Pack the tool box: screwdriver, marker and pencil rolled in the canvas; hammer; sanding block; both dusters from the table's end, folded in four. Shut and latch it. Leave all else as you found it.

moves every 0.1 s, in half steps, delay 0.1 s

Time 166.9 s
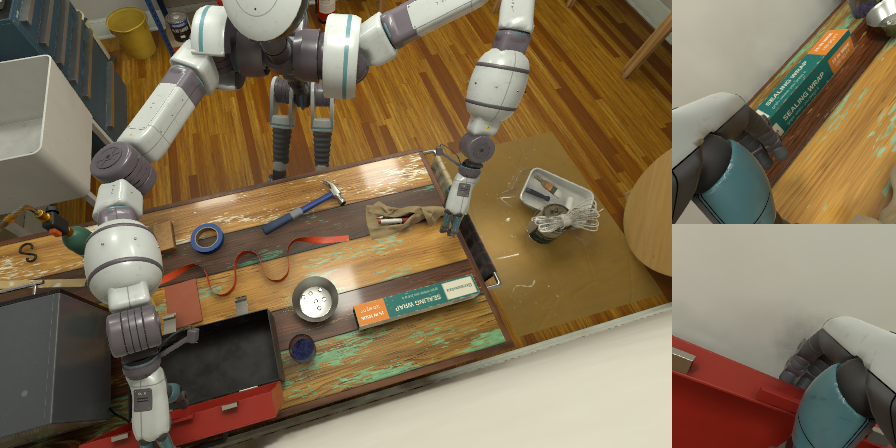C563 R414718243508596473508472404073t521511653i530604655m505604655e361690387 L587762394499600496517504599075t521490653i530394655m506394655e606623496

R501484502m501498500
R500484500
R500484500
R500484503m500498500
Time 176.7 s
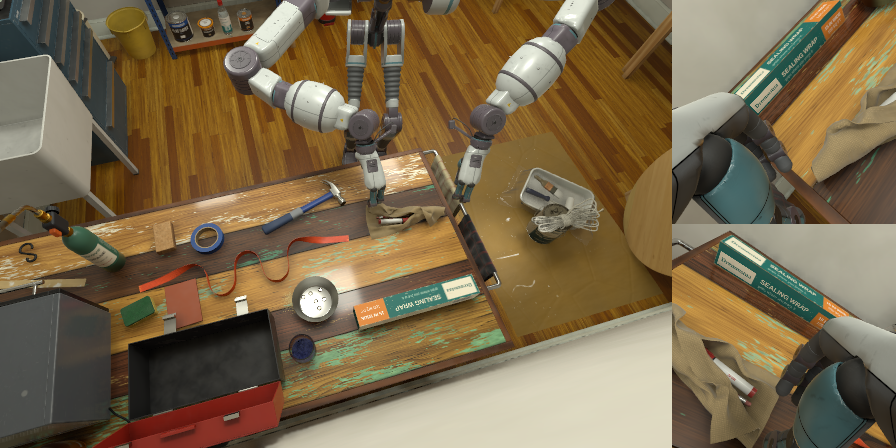C563 R528767420500600499520499402040t521528653i530588654m506588654e419709500 L598764420500600501514499599040t522472653i530412655m506412654e671652514

L491500484e502520493
Le509506506
R501500502 L504498502
hold
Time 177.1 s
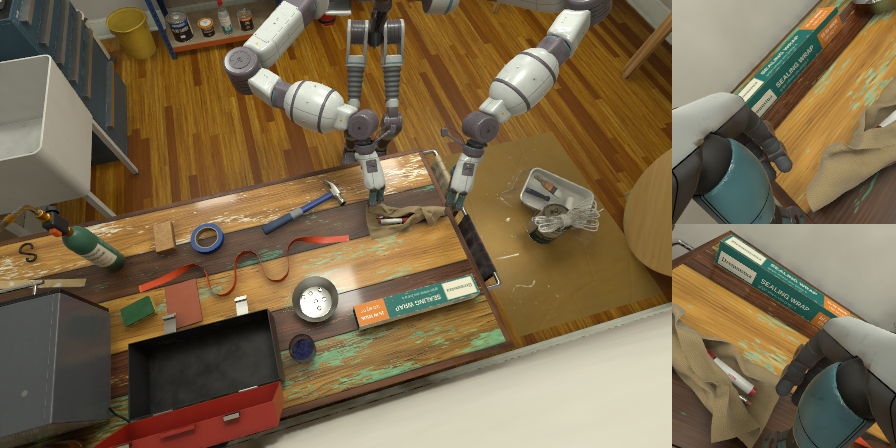C563 R528767420500600500520500402040t521528653i530588654m506588654e419709500 L595764417500600500514500599040t522472653i530412655m506412654e671654513

hold
R499502498 L500500497
R499502498 L500500497
R499500498
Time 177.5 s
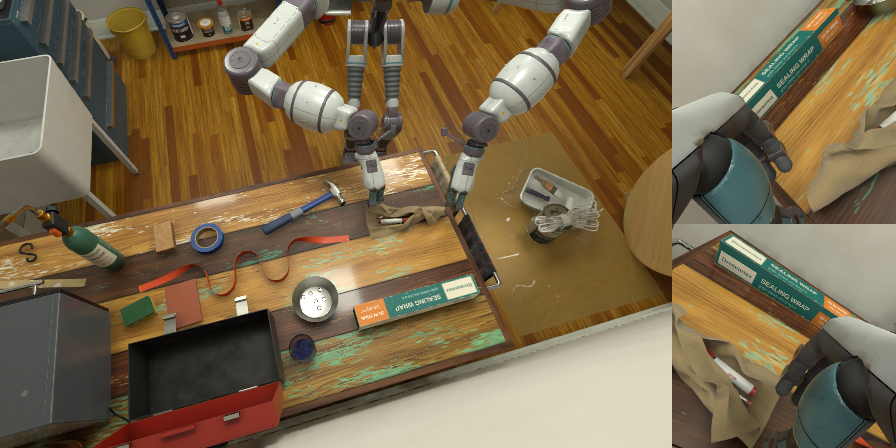C563 R528767420500600500520500402040t521528653i530588654m506588654e419709500 L595764416500600500514500599040t522472653i530412655m506412654e671654513

hold
hold
R506510505490500500500t500504500i500497500m500497500 L485508487503502500500t500504500i500496500m500496500e489512486
R514520512480500500500t500508500i500493500m500493500 L469514473508502501500t500508500i500492500m500492500e480532470
R518526517477500500500t500510500i500491500m500490500 L463518468513500500500e476542465
